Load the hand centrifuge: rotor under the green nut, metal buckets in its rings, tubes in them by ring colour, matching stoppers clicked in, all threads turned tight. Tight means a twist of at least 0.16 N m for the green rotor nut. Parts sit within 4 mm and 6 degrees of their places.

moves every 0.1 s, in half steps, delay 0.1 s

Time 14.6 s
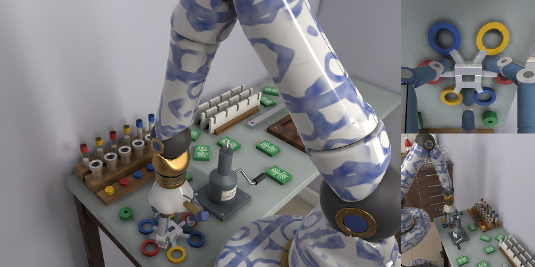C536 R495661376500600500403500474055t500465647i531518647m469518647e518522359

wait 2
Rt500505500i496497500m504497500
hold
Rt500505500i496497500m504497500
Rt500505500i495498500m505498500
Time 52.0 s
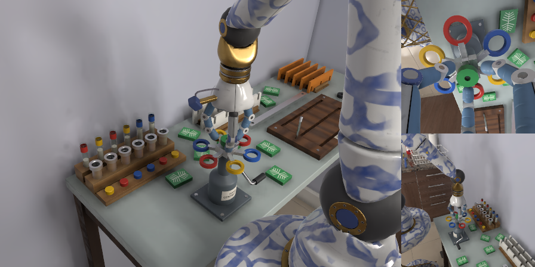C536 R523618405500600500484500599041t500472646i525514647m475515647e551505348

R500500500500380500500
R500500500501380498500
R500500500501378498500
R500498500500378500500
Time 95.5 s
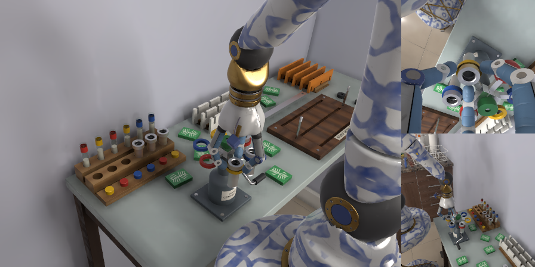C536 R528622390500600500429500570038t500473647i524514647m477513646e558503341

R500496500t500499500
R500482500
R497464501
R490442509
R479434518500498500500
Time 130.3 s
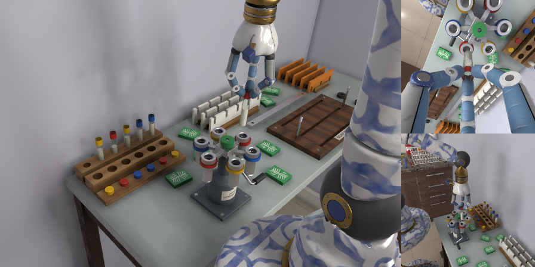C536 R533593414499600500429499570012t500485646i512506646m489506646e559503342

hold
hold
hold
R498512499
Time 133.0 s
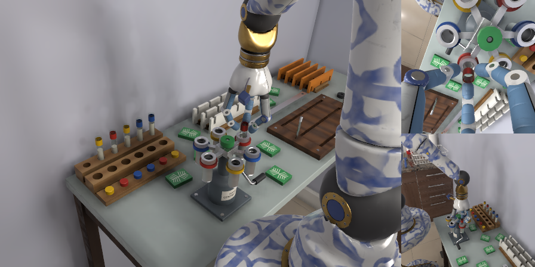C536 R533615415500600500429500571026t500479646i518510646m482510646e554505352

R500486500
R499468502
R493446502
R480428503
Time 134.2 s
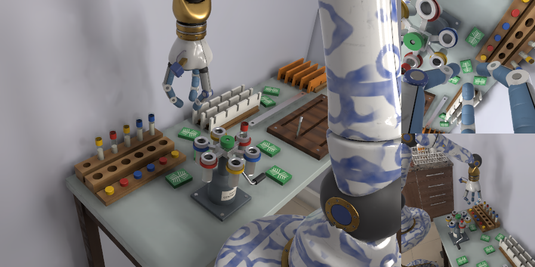C536 R499605419501600499429501570028t500478646i519511646m481511646e544509358

R394532514
R394532514
R394532516
R394532516
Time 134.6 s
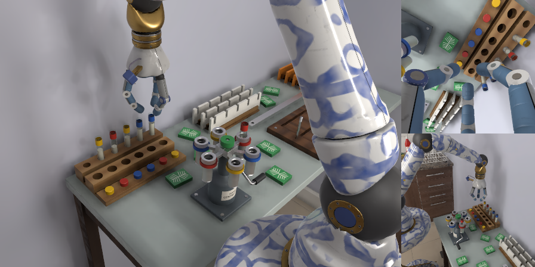C536 R476611422501600499429501570028t500478646i519511646m481511646e530517366

R394532516
R394532516
R405538514
R424548510
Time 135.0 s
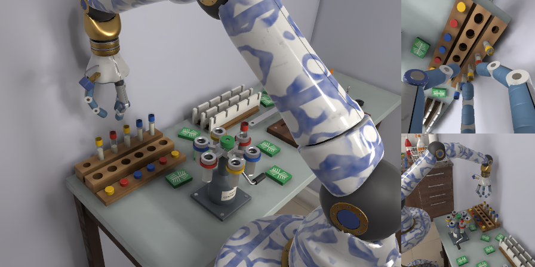C536 R454618424501600499429501570028t500478646i519511646m481511646e515531373

R450550507
R477544504
R495528502
R499512502
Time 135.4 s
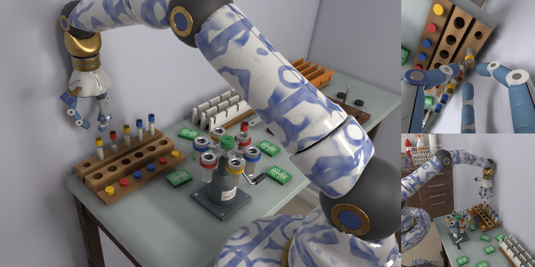C536 R445627425501600499429501570028t500478646i519511646m481511646e507543377

hold
hold
hold
R499512502
R499526502
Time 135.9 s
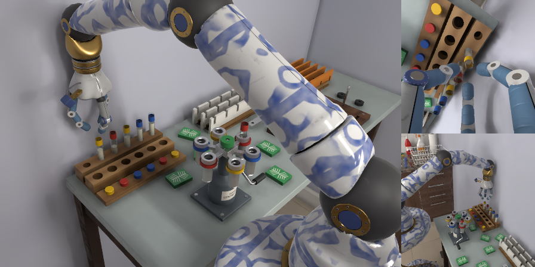C536 R445628426500600500429500570028t500478646i519511646m481511646e507543377

R499538502
R502540501
R502534501
R500526500
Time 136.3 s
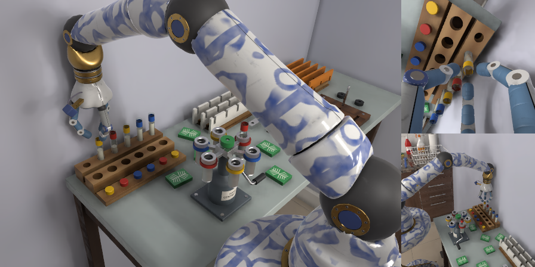C536 R445635426500600500429500570028t500478646i519511646m481511646e505546378

R500514500
hold
hold
hold
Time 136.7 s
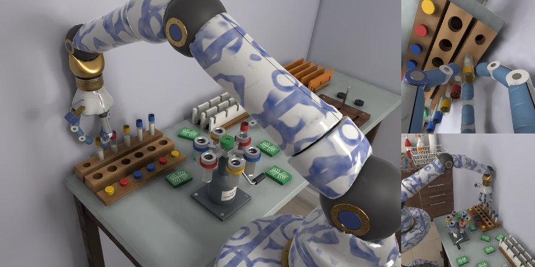C536 R445639426500600500429500570028t500478646i519511646m481511646e505547379

Rt500502500i498499500m502499500
Rt500504500i496498500m504498500
Rt500504500
Rt500504500i496498500m504498500
Rt500504500i496498500m504498500
Rt500504500i496498500m504498500
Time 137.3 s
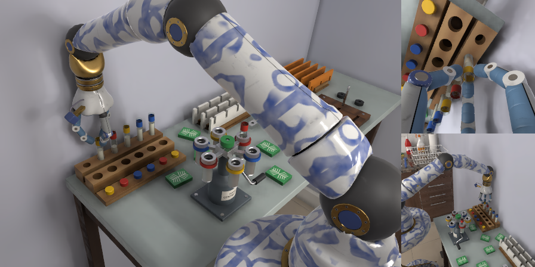C536 R445639426500600500429500570018t500483646i515509646m485508646e505547379

Rt500504500i496498500m504498500
Rt500500499i499499499m501499499
Rt500503498i495497497m505497497
Rt500507496i491494494m509494494
R500496500t500509496i489494494m511494494
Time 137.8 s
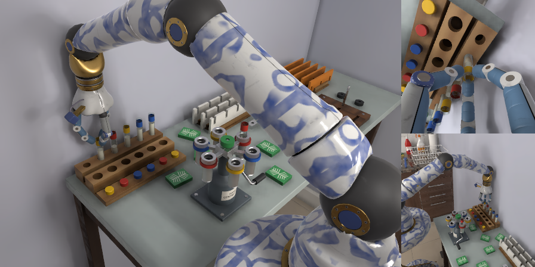C536 R445639426500600500429500570014t500485646i513507646m487507646e505547379

R500482500
R500462500
R501438498
R505420498i491494495
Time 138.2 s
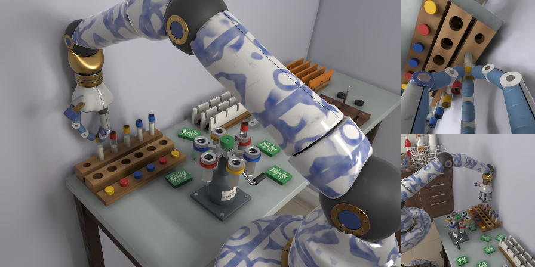C536 R445635426500600500429500570012t500486646i512507646m488507646e506546378

R518408492
R538410484
R559424473
R577444465
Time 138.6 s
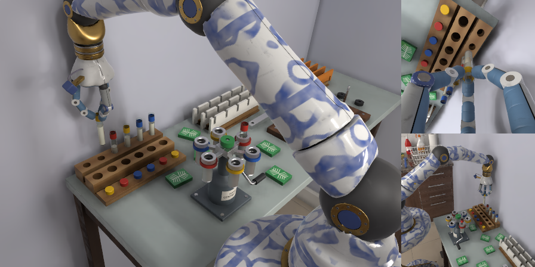C536 R451615424499600500429500570012t500486646i512507646m488507646e514531372

R589460461
R594470460
R594474458
R595474456
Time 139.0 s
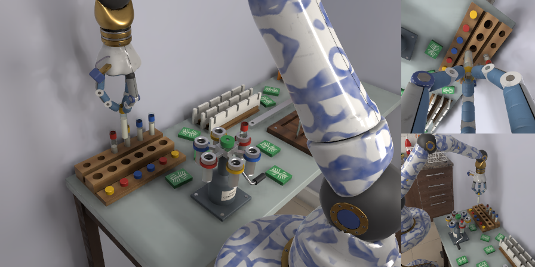C536 R467608417499600500429499570012t500486646i512507646m488507646e525519365

R594474458
R596474459
R594474458
R594474458
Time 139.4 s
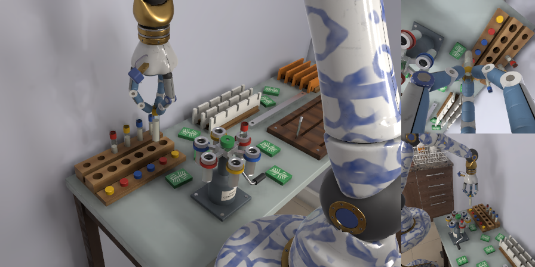C536 R486602408499600500429499570012t500486646i512507646m488507646e540509354

R594474458
R594474458
R594474458
R594474460
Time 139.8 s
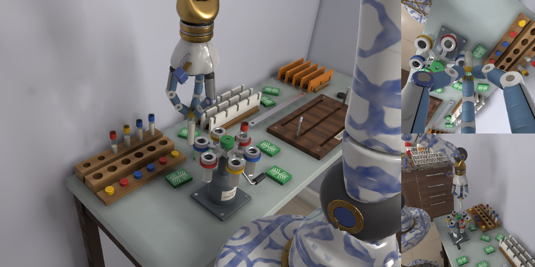C536 R506597400499600501429499570012t500486646i512507646m488507646e555503342

R587478462m509494495
R571486469
R546500481
R522512491
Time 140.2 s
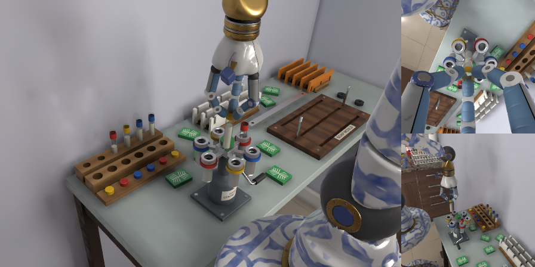C536 R524592392499600500429499570012t500486646i512507646m488507646e568502328

R508514496
R503510499
hold
R500500500
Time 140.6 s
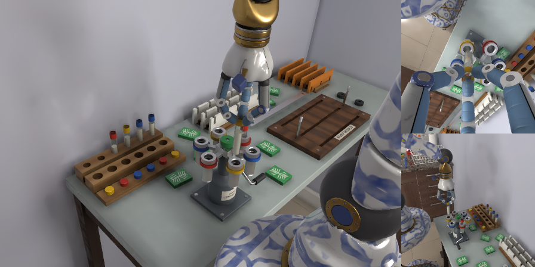C536 R527595391500600500429500570012t500486646i512507646m488507646e569503327

hold
hold
R503512499
R503524497
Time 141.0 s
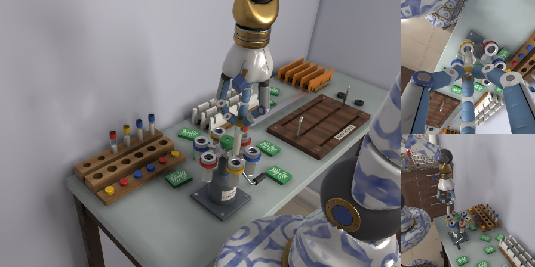C536 R527595390500600500429500570012t500486646i512507646m488507646e569503327

R503528497
R501528498
R500534500
R500542500
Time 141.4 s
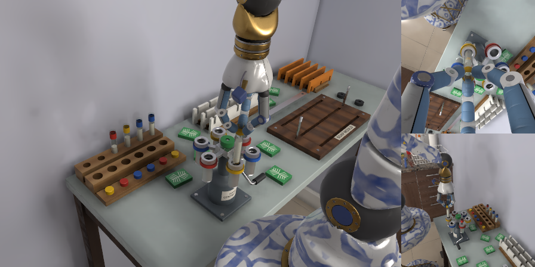C536 R528600390500600500429500571012t500486646i512507646m488507646e568502329

R500550500
R500552500
R498542499
R500528500
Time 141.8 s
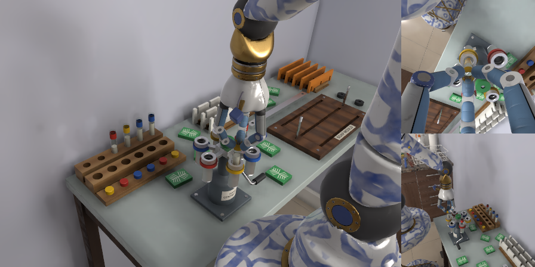C536 R528610390500600500429500571012t500486646i512507646m488507646e564502333

R500514500
hold
R500500500i491493495
hold
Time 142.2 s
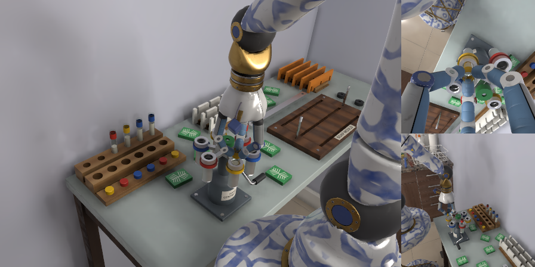C536 R527614390500600500429500571012t500486646i512507646m488507646e562502336

Rt500506498i493495497m507496497
Rt500502499i498498499m502499499
Rt500499500i500501500m499500500
Ri501501500m499501500
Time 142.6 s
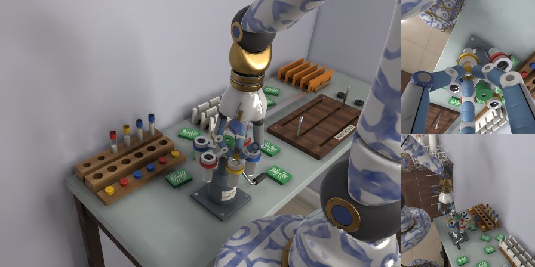C536 R528614390500600500429500571013t500485646i513507646m488507646e562502336

Rt500498500i501501500m498501500
Rt500498500i502501500
Rt500495500i504502500m496502500
Ri504502500m496502500
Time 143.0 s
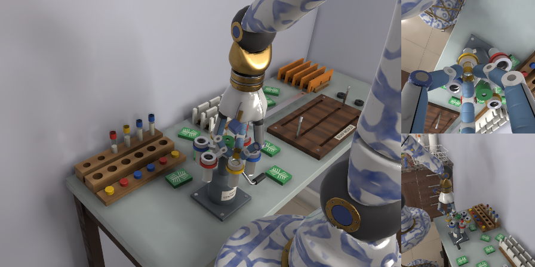C536 R528614390500600500429500571018t500483646i514508646m486508646e562502336

Ri504502500m496502500
Rt500498500
R500496500
R500480500
